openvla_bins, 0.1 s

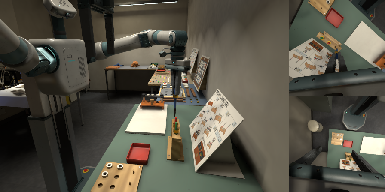R -132 -139 502, 2 95 30, 20 -30 93, 128. L 161 -20 824, 2 95 31, -58 -24 77, 11. Base. Camera 528, -3 -95 -30

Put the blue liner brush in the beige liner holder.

128 128 128 128 128 128 255 128 130 129 128 128 128 0 128 128 128
